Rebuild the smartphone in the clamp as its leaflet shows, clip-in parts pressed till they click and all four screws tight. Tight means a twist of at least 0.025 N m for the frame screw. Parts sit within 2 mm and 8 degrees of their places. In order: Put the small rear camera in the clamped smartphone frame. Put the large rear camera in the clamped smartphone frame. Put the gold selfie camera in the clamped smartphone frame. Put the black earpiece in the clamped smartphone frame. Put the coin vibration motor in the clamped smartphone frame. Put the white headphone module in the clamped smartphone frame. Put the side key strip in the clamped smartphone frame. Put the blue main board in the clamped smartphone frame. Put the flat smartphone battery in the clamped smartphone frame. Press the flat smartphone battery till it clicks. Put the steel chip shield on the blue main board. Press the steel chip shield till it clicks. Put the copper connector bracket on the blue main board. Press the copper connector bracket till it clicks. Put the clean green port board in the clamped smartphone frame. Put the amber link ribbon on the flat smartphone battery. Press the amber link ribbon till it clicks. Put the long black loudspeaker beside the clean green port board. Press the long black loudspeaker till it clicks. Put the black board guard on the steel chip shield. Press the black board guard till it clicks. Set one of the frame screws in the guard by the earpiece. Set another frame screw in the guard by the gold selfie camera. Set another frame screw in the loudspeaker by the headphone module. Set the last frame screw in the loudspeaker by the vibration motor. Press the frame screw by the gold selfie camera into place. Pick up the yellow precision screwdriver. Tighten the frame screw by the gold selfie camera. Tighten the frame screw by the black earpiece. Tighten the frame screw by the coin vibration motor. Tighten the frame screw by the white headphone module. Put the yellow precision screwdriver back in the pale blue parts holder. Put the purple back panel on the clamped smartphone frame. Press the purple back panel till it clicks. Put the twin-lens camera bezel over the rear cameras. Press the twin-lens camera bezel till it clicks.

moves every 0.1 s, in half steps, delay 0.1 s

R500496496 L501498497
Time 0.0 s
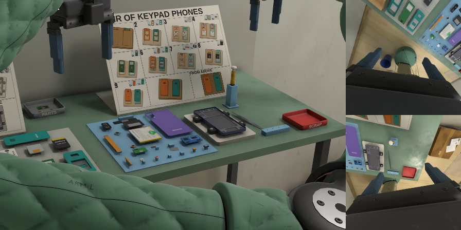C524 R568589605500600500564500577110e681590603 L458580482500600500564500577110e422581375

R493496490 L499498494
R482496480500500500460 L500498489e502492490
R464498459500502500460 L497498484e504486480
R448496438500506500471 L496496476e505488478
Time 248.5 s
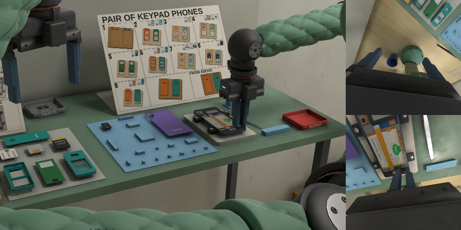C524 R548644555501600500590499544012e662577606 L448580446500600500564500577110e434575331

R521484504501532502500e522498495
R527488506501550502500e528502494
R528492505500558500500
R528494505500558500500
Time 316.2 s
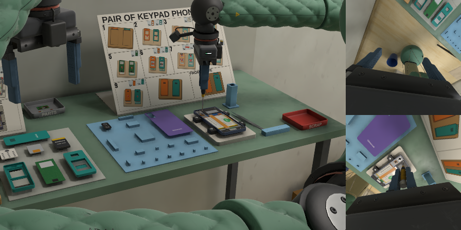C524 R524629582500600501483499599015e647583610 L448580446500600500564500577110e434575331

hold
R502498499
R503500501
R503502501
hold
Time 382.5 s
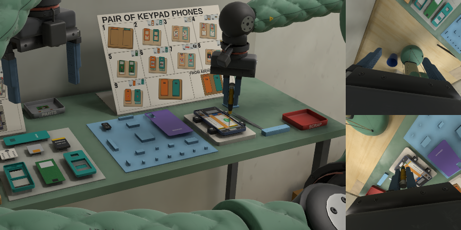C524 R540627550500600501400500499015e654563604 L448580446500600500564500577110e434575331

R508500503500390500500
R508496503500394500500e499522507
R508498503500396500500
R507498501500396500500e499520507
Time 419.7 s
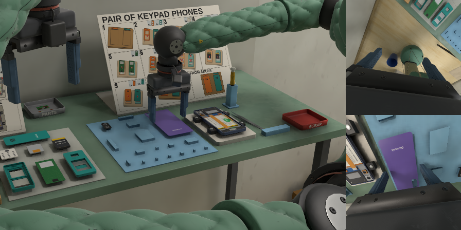C524 R500648570499600500411500455084e620576609 L448580446500600500564500577110e434575331

R503498501
hold
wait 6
R502506499
R502512499
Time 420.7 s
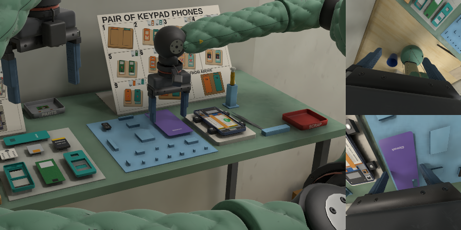C524 R500648570499600500411500455084e619577609 L448580446500600500564500577110e434575331

R503512501
R504508500
hold
hold
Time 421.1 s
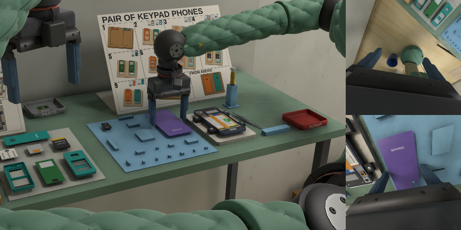C524 R500651570499600500411500455084e619578609 L448580446500600500564500577110e434575331

R502498499500500500489
hold
hold
hold
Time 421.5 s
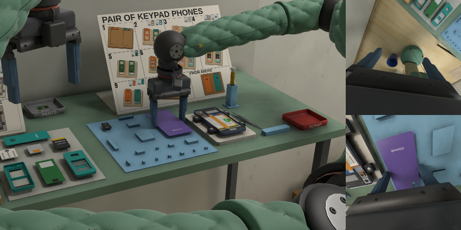C524 R500651570499600500411500455075e619578609 L448580446500600500564500577110e434575331

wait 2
R503486501
R504474500
R519458498
R540450497
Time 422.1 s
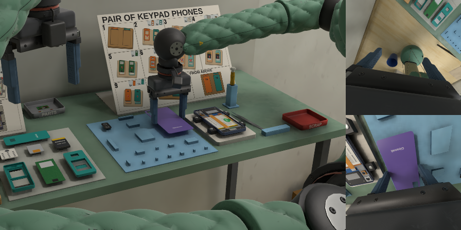C524 R500647570500600500411500455075e621576609 L448580446500600500564500577110e434575331

R571460497e560490502
R595478497e580502503
R607490498e591514503
R601500496e589524502
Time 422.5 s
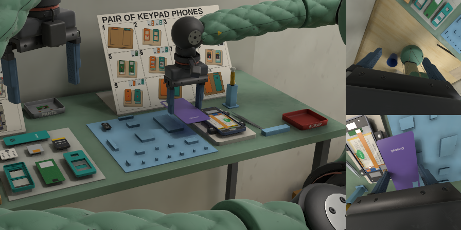C524 R517640569499600501411499455075e640576609 L449580446500600500564500577110e434575331

R585506495e572522499
R565510497e554518498
R541512499
R523512498
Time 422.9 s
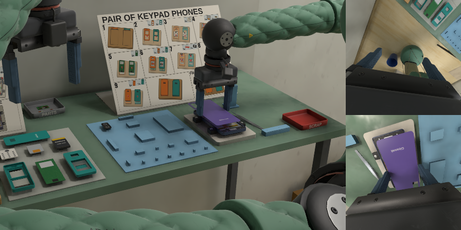C524 R533642568499600501411499455075e654580609 L449580446500600500564500577110e434575331

R512510497
R505508498
hold
hold
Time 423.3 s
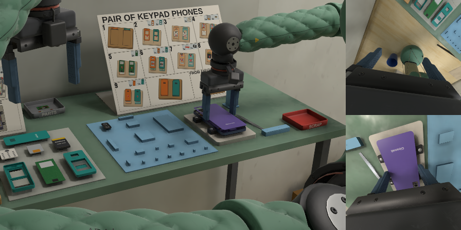C524 R535645568499600500411500455075e655581609 L448580446500600500564500577110e434575331

R502498499
hold
hold
hold
hold
R501496497
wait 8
R502500499
R502504499
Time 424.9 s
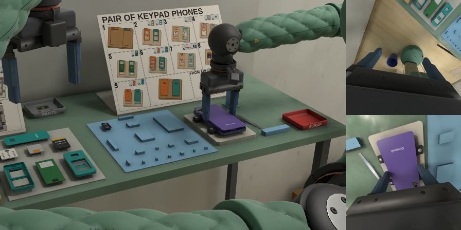C524 R535645568499600500411500455075e655581609 L448580446500600500564500577110e434575331

R502504499
R500502500500500500504
hold
R502498499
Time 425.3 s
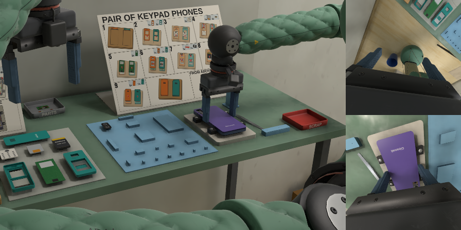C524 R535646568500600500411500455079e654582609 L448580446500600500564500577110e434575331

hold
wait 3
R502494499
R502490499500500500460
R502492499500500500460
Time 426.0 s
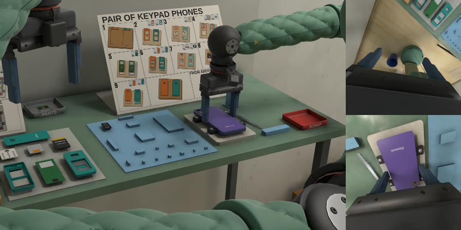C524 R535646568500600500411500455079e655581609 L448580446500600500564500577110e434575331

R502496499500500500460
hold
hold
hold
hold
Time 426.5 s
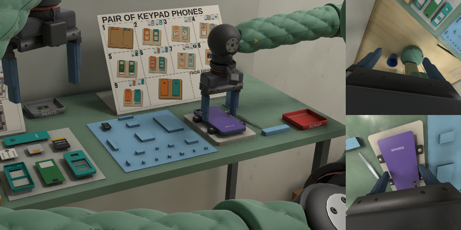C524 R535645568500600500411500455062e655581609 L448580446500600500564500577110e434575331

R502498499500500500460
R502498499500500500460
R502496499500500500461
hold
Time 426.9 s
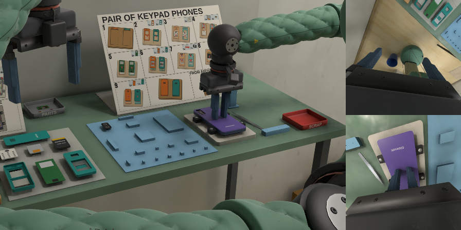C524 R535645568500600500411500455000e654581609 L448580446500600500564500577110e434575331

hold
R501500497
R501506497
R502510499
R502512499
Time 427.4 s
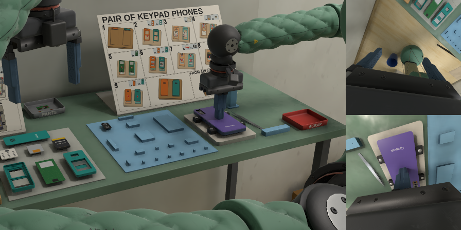C524 R535646568500600500411500455000e654581609 L448580446500600500564500577110e434575331

R503518501
R503520501
R503522501
hold
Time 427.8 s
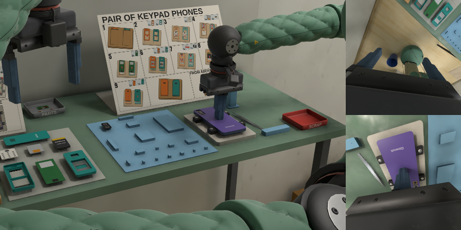C524 R535646568500600500411500455000e654582609 L448580446500600500564500577110e434575331

hold
R502512499
R500498500500500500528
R484478498e476482500
R461460496
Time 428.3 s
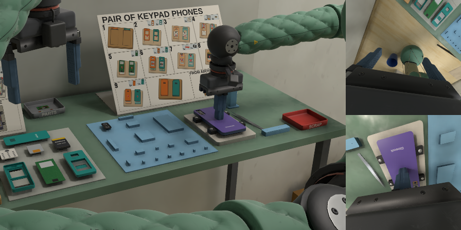C524 R535646568500600500411500455000e653581609 L448580446500600500564500577110e434575331

R432460491
R409476488
R398490489
R397496489e386484496
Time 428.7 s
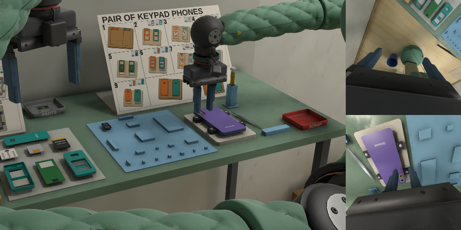C524 R515639566500600500411500455028e633575609 L448580446500600500564500577110e434575331

R399496490501502502500e390484490
R401496490e393486487
R401498490
R399498490
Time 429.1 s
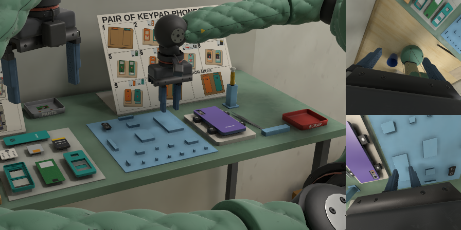C524 R495639564500600500411500455028e611571606 L448580446500600500564500577110e434575331

R400498492
R402498491
R399502490501502502500
R405508492e402510467
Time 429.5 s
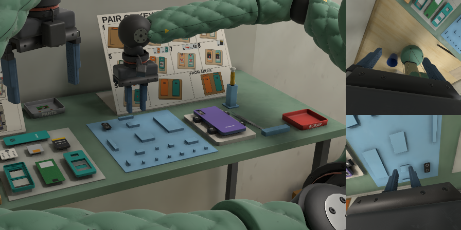C524 R472639562500600500410500455028e589571601 L448580446500600500564500577110e434575331

R428518495e422514473
R454524496
R479524498
R496522502
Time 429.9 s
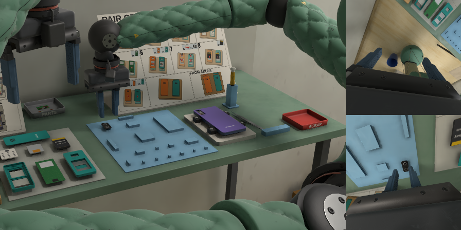C524 R457645561500600500410500456028e578573597 L448580446500600500564500577110e434575331

R503514501
R502508499
R502502499
hold
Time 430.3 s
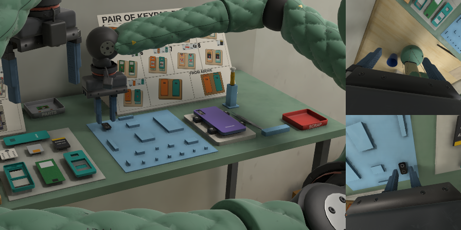C524 R457648561500600500410500456028e578575598 L448580446500600500564500577110e434575331

hold
hold
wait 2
R504498500
R505498502
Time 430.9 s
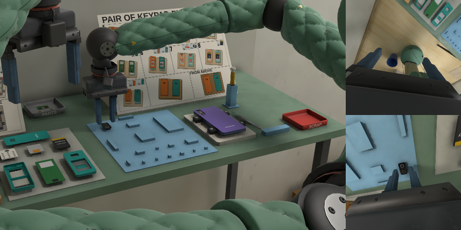C524 R457648561500600501410500456028e578575598 L448580446500600500564500577110e434575331

hold
hold
R502496499
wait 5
R504504498
R504512498498502501500
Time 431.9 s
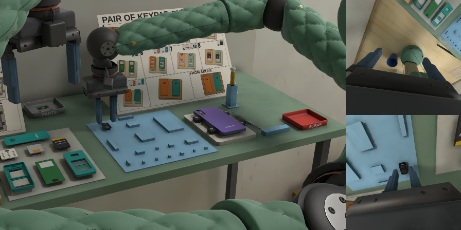C524 R458648561500600500410500456028e578575598 L448580446500600500564500577110e434575331

R503512501
R503508501
hold
hold
